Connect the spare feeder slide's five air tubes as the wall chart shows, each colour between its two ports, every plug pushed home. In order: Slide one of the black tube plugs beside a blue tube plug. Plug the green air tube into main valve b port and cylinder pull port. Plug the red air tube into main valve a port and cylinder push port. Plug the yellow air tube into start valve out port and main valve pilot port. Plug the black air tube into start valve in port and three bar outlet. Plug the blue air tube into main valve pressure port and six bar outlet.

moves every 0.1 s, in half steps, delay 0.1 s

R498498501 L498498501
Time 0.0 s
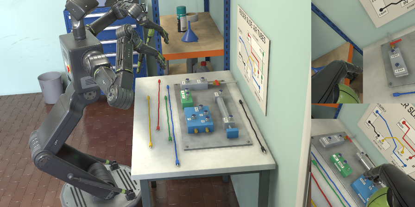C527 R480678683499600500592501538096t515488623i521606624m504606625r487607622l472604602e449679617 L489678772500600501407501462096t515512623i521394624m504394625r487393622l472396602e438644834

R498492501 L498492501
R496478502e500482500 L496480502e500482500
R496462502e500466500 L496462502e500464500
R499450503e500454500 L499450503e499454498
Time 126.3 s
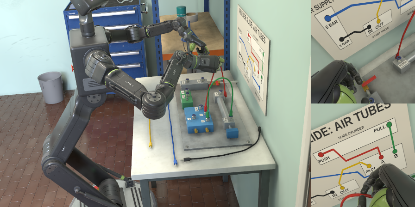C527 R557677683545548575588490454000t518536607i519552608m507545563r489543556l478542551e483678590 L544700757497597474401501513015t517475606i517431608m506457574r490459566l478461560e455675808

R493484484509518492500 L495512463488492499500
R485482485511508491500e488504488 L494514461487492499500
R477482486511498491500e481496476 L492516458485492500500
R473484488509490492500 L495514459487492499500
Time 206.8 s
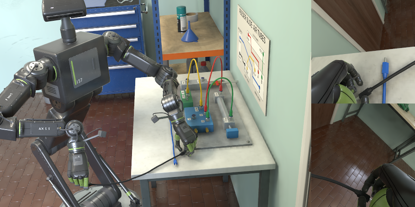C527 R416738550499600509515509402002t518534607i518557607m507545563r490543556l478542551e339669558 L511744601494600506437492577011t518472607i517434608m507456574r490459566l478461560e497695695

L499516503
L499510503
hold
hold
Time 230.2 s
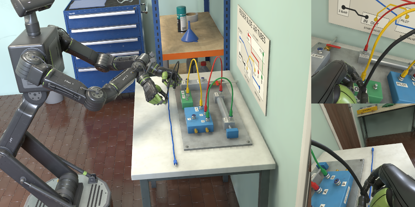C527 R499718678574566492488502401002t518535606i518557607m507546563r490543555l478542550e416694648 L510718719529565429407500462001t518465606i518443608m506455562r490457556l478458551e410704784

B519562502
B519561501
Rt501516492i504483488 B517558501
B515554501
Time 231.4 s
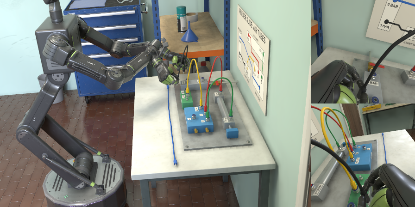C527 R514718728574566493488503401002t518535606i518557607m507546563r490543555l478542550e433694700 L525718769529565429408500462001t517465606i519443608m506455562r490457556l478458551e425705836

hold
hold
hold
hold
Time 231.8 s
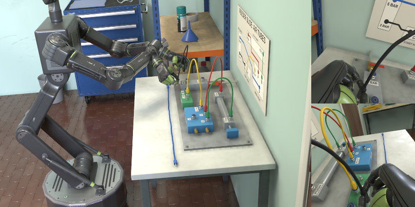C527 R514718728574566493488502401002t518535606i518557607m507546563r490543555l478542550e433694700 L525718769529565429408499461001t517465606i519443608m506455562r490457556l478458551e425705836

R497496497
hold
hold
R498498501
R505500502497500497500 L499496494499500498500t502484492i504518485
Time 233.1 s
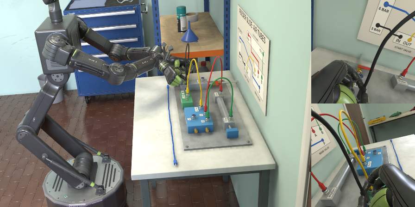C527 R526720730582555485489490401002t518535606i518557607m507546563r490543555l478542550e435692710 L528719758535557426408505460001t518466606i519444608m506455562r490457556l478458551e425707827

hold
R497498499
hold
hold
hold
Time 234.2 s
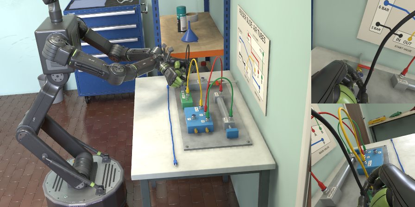C527 R526722729582555485488489401002t518535606i518557607m507546563r490543555l478542550e434693711 L529721758535557426408505460001t518466606i519444608m506455562r490457556l478458551e425707826

R498510501 L497512499
R498510501 L497510499
R496508502
hold
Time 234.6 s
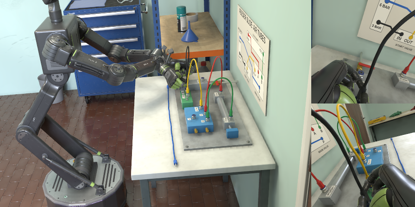C527 R526724729582554485488489401002t518535606i519557607m507546563r490543555l478542550e434694711 L529723758536556425408506461001t518466606i519443608m506455562r490457556l478458551e424708826

hold
hold
R496514502 L496514500
R496524502t502519489i505480483r500500501 L496526500t501480490i505521482
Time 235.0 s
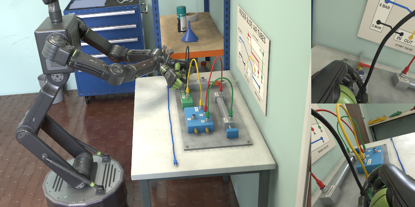C527 R526724729582554485488489401002t518535606i519557607m507546563r490543555l478542550e434694712 L529723758536556425408506461001t518466606i519443608m506455562r490457556l478458551e424708826

R496530502t502520489i505479483 L494534501t501479489i505522481
R496536502 L495538502
R496542502 L496546502
R498544501t501521487i504480487 L496548502
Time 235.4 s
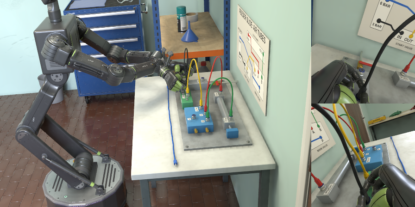C527 R526727729583553484488489401001t520535605i519557607m507546563r490543556l478542550e433695713 L529726758536555425408507461001t519465606i519443607m506455562r490457556l478458551e424708825

R498542501 L495546502t502478486i504521485
hold
L497542503
hold
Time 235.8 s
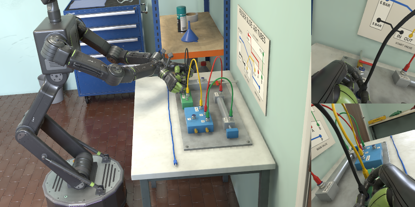C527 R526729729583553484489489401000t523537604i519558608m507546563r490543556l478542550e433696715 L528727758537555425408508461000t522464604i519442608m506455562r490457556l478458551e423709824

R497526499 L497536503
R497518499 L497526503
R498508501e502496495 L499512503
R498498501i504479485 L498500501e504494509
R498490501 L498490501
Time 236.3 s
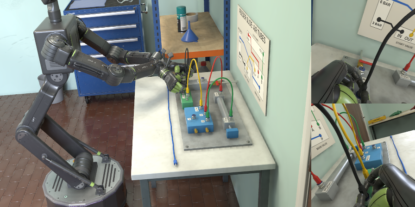C527 R526729729582554484489489401000t523537604i519558608m507546563r490543556l478542550e433695714 L528727758536556425408507461000t521464604i519442608m506455562r490457556l478458551e423709824

R498488501 L497488499
hold
hold
hold
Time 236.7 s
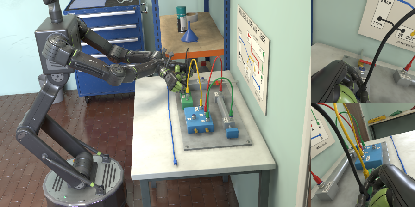C527 R526728729582555485489489401000t521537605i518558609m507546563r490543556l478542550e433695713 L528726758536557426408505460000t520464605i518442609m506455562r490457556l478458551e424708826

R497496499t500510495i502488493 L498496501t500489494i502513492
R498500501t501500500i500499500 L498500501t501500500i500501500
Rt500498500i500502500 Lt500502500i497498500
Rt500496500i500504499 Lt500504500i494495499
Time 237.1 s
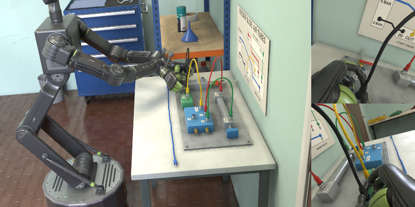C527 R526728729582555485489489401001t521536605i518559609m507546563r490543556l478542550e433695713 L528726758536556426408506460001t520465605i524443609m506455562r490457556l478458551e424708826

Rt499492501i500507498m500499503r500499502l500499501 Lt499508501i497492498m500501503r500501502l500501501
R497500499t497491502m500499506r500500504l501498505 Lt498508502m500502507r500500504l501503503
Rt497496501i499503500m500500506r500499504l501499504 Lt498503501i499496499m500501509r500501504l501502505
Rm500500506l501498504 Li499500500r500503504
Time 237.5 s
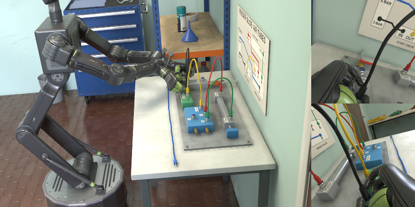C527 R526728730582555485489490401012t520528606i518566608m507545566r490543558l478540552e433695713 L529726758536557426408505460012t519472606i518434608m506457566r490457558l478460552e424708825

Ri500499500m499499505r500497504l501499504 Lt499498500i500501500m500499504r500503504l500500502
Rm499499504r500498504l500500504 Lm500500503r500501505l500500502
Rr500499504
Rm500500501 Lr500500502l500500502
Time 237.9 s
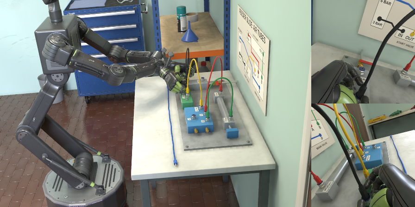C527 R526728729582555485489490401012t518528606i518566608m506544573r490540563l479539558e433695713 L528726758536557426408506460011t518472606i517434608m506457573r490460563l478461556e424708826

R487494501 L494496507r500500501
R470490502r500500501 L489494516l501500502
R458478503 L486490523
R454462505 L486486528
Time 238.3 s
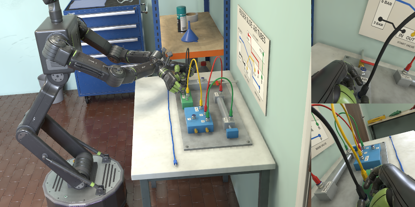C527 R523728730582555485489490401012t518528606i518566608m506544574r490540566l478540559e433696711 L528726759535557426408505460011t517471606i517434608m506457574r490460566l478461558e423709827

R455458491498492505500 L486478528
R454466465491476515500 L484468529
R457476442485464522500e471504384 L477464527505504502500
R459486431483458525500 L463468529515508504500
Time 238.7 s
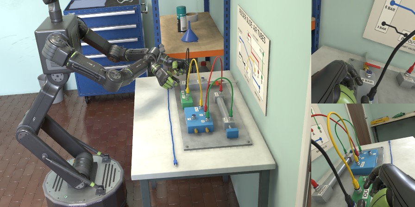C527 R513721728580559490497487401012t518528606i518566608m506544574r490540566l478540559e430697697 L525722766536557426408506460011t517471606i517434608m506457574r490460566l479461559e421710834

R461492430481454526500 L450476531523512507500
R462492429481454526500 L443486529529514511500
R462496434482454528500e449454387 L440492528533514512500
R464496433483454527500e444444396 L440494528533516512500
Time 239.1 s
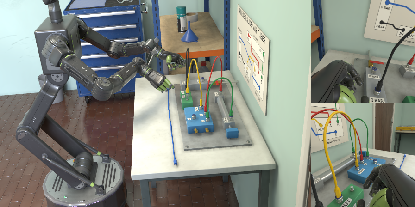C527 R504720713568573505533476409012t518528606i518566608m506544574r490540566l478540559e421694671 L515718772527569433405506468011t517471606i517434608m506457574r490460566l479461559e421707845

R464494433483454527500 L440496526534516513500
R465494435482454528500 L440494526534516513500
R463496435482454528500 L440494526533516512500e508468534
R463496435482454528500 L440496526532516512500
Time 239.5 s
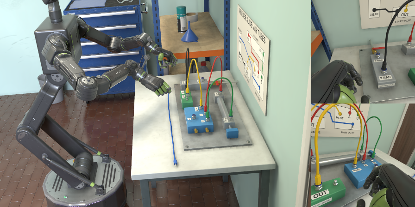C527 R495721699547587514566476429012t518528606i518566608m506544574r490540566l478540559e407682650 L502717779514586451402505480011t517471606i517434608m506457574r490460566l479461559e421702853

R463494435482454528500 L440496528534516513500
R464496437482454528500 L442496527534516513500
R464498437482454530500 L444496527532516512500
R462498438482454530500 L447498523529514511500
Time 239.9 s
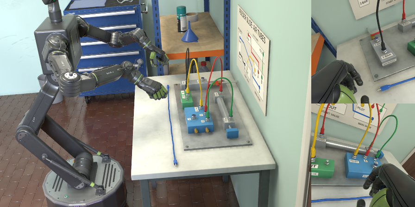C527 R486721685522596514590485459012t518528606i518566608m506544574r490540566l478540559e393670639 L489717786502596473400500492011t517471606i517434608m506457574r490460566l479461559e422696859

R464498444483456527500 L454498520526512508500
R468498451484460522500 L460498518521510508500
R473498459486468519500 L467496514518508507500
R480498469491476515500 L473498512514506507500
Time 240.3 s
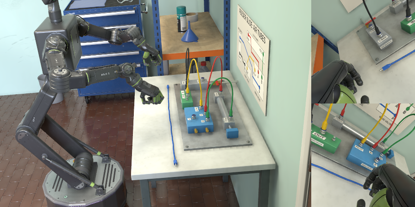C527 R478721672500600505600501490012t518528606i518566608m506544574r490540566l478540559e386664636 L478718791494600492400494500011t517471606i517434608m506457574r490460566l479461559e423692861

R488498481493484509500 L482498508509506505500
L492498506
hold
R497496503
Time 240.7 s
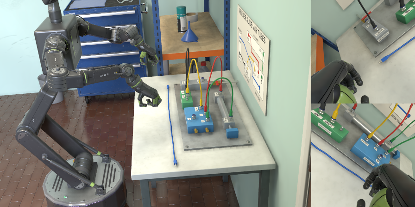C527 R475721666492600500600508503012t518528606i518566608m506544574r490540566l478540559e385663636 L475717793491600500400491504011t517471606i517434608m506457574r490460566l479461559e423691861

hold
R496498502500500500500
R498498501
B501495500
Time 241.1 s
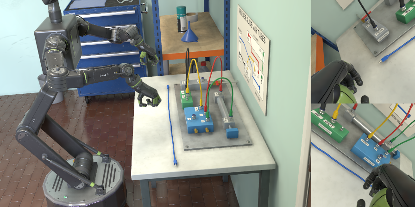C527 R475721667492600500600508503012t518528606i518566608m506544574r490540566l478540559e385663635 L475717793491600500400491504011t517471606i517434608m506457574r490460566l479461559e423691861

B504486500
B507476501
B509467501
B512459500
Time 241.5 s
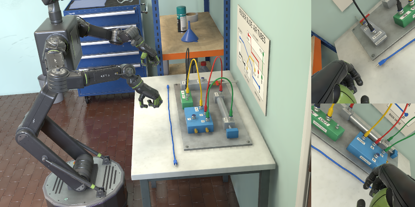C527 R477721660492600499600508503012t518528606i518566608m506544574r490540566l478540559e387663630 L476717787491600499400491503011t517471606i517434608m506457574r490460566l479461559e425691856

B514453500
B515448501
B516444501
B516442501
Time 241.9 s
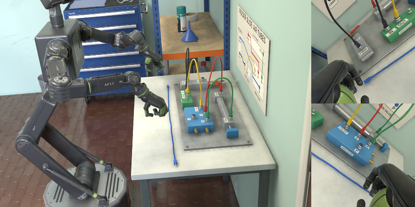C527 R484721639492600500600508503012t518528606i518566608m506544574r490540566l478540559e393663610 L483717765491600499400491503011t517471606i517434608m506457574r490460566l479461559e430691836

B516441501
B516442501
B516446501
B514452501
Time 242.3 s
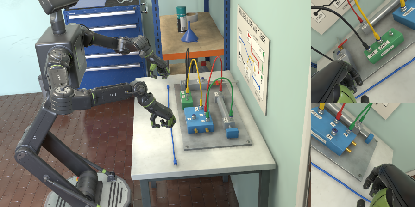C527 R491721613492600500600508503012t518528606i518566608m506544574r490540566l478540559e400663585 L490717739491600500400491503011t517471606i517434608m506457574r490460566l479461559e437691811

B512458501
B510465500
B507473500
R496496502500500500500 B504483500
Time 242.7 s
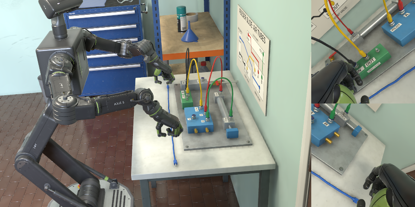C527 R496721596492600500600508503012t518528606i518566608m506544574r490540566l478540559e406663566 L495717723491600500400491503011t517471606i517434608m506457574r490460566l479461559e442691793

hold
hold
hold
R499498503
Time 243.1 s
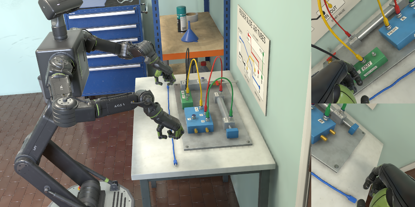C527 R497721594492600500600508503012t518528606i518566608m506544574r490540566l478540559e407663562 L495717720491600499400491503011t517471606i517434608m506457574r490460566l479461559e443691788

hold
hold
hold
hold
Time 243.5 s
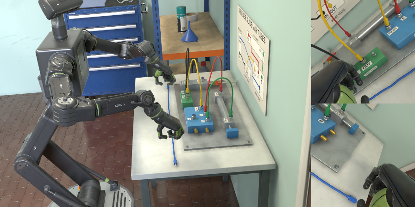C527 R497721593491600500600509503012t518528606i518566608m506544574r490540566l478540559e407663562 L496717720491600500400491503011t517471606i517434608m506457574r490460566l479461559e444691788

hold
hold
R497504499 L499506522
R496512495 L500514544
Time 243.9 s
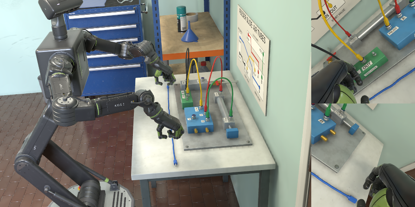C527 R497721594492600500600508503012t518528606i518566608m506544574r490540566l478540559e407663562 L496718720491600499400491503011t517471606i517434608m506457574r490460566l479461559e444691788

R496520495 L498522571
R495522493 L498530590
R495528493 L500534605
R493532490 L500536611
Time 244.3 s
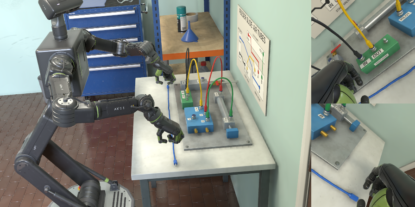C527 R496726592492600500600508504012t518528606i518566608m506544574r490540566l478540559e406663562 L496723736491600499400491503011t517471606i517434608m506457574r490460566l479461559e435691798

R493532490500502500500 L499538612502502499500
R495530489 L499536607
R497524493 L500530594e449472542
R495522493 L498528581
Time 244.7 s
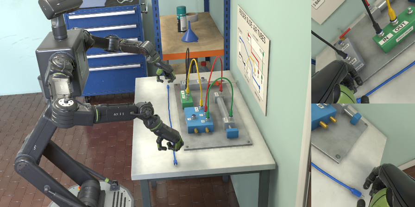C527 R495734590491600500600509503012t518528606i518566608m506544574r490540566l478540559e406665562 L497732760491600500400491504011t517471606i517434608m506457574r490460566l479461559e420687811

R496518495 L500522565
R496514495 L499514548
L498506525
hold
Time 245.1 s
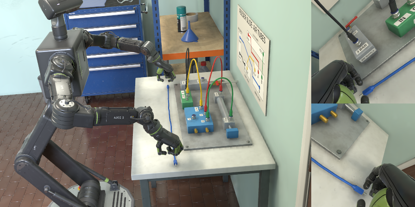C527 R495738589491600500600509503012t518528606i518566608m506544574r490540566l478540559e406666562 L497736773491600500400491504011t517471606i517434608m506457574r490460566l479461559e413683817

hold
R500498500
R502500499 L500500500
R510512502498498501500 L504514498500498496500
R519524505 L508526499500498491500
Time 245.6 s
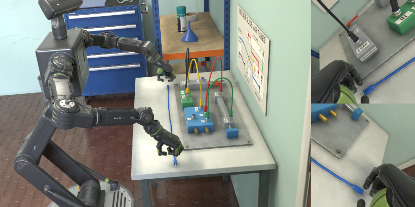C527 R495738588491600500600509503012t518528606i518566608m506544574r490540566l478540559e406666562 L498736773492600500400492503011t517471606i517434608m506457574r490460566l479461559e413683817

R522528506500496500500 L508530499500498491500
R519526503 L506524499499498494500
R510522502 L500520500
R503518501 L498516501
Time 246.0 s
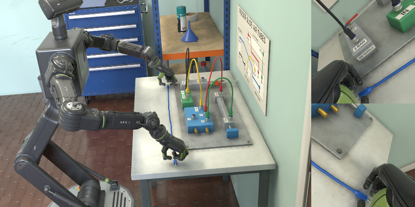C527 R500744589491600500599509505012t518528606i518566608m506544574r490540566l478540559e411670564 L500743772497600500400497502011t517471606i517434608m506457574r490460566l479461559e413686816

R500514500 L498514501
R498512501 L498512501
R498508501 L498512501500498500500
hold
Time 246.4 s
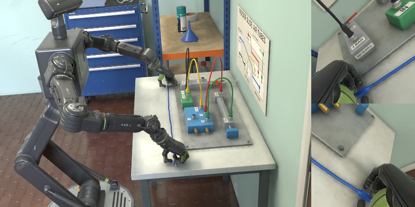C527 R500748589491600500599509505012t518528606i518566608m506544574r490540566l478540559e412671565 L500745772498600500400498502010t517471606i518435607m506457574r490460566l479461559e412687816

hold
R498500501498500501500
Li500499502
hold
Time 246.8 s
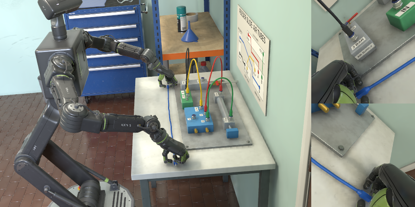C527 R500748589492600499600509505012t518528606i518566607m506544574r490540566l478540559e412672565 L500745772499600500400499501010t517471606i518436607m506457574r490460566l479461559e412688815

hold
Ri499500501 L496506500i499498502
L496504500
L496504502
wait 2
Rt500505500i501495500 Lt500495500i501505500
Li501506499
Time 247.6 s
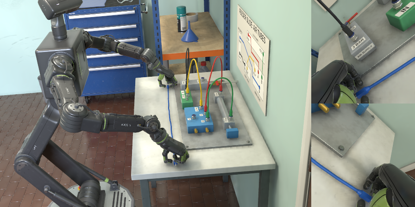C527 R500748589491600499600509505012t518528606i517565608m506544574r490540566l478540559e412672565 L500745772499600500400499501010t517471606i517435608m506457574r490460566l479461559e412687815

R498502501i501495500 Li501506499
Ri500495500 Lt500498500i500506500
Rt500501500 Lt501500500i500500501
Rt500498500i499500500 Lt500501499i500501499
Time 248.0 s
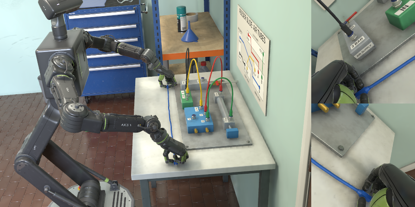C527 R500748589491600499600509505004t518533606i518560607m506544574r490540566l478540559e412672565 L500745772498600500400498501002t517467607i518441608m506457574r490460566l479461559e412688815

Rt500500499i500499499r500500499 Lt500499498i500503498m500500498r500500498l500500498
Rt501503498i501497498m500500497r500500497l501500498 Lm500500497r500500497
Rt501505498i501495498 Lt501497499i501504499m500500497r500500497l500500497
Rt500504498m500500497r500500497l501500497 Lt500496498i501505498m500500497r500500497
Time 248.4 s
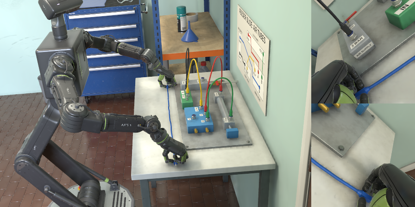C527 R500748589491600499599509505004t518532606i518559607m506544573r490540565l479540559e412672565 L500746772497600500400497501002t518467606i518442607m506457572r490460564l479461558e412687815

Rt500505499i501495499m500500497r500500497 Lt500495498i501506498m500500497r500500497l501499498
Rm500500497r500500497l500500498 Lt500494497i501507497m500500497r500500497l501499498
Rt500505498i501494498m500500497r500500497l500500498 Lm500500497r500500497l501499498
Rm500500497r500500497l500501498
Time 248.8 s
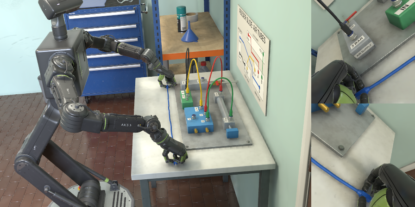C527 R500748589491600499599509505002t518534606i519558607m506544569r490540561l479540555e412672565 L500745772497600500400497501002t518467606i519443608m506457568r490460561l479460555e412687815

Lm500500497r500499497l500500498
Rm500500497r500501498l500501498
hold
Lm500499498r500499499l500499499
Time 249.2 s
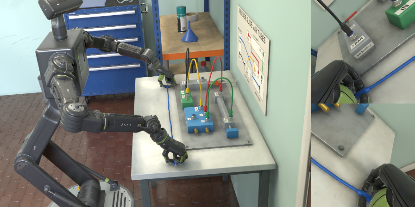C527 R500748589491600499599509505002t518534606i519558607m506544565r491540558l479541553e412672565 L500745772497600500400497501001t518466606i518443608m506457565r490459558l479460552e412687815

R498500501496498500500m500501498r499501499l500501499 L497498499504500500500
R498498501488498499500 L496496500511502500500
R498498501480498498500 L495496498520502500500m500499499r499499499l500499499
R498496501471498499500r500502499 L493496499529500501500
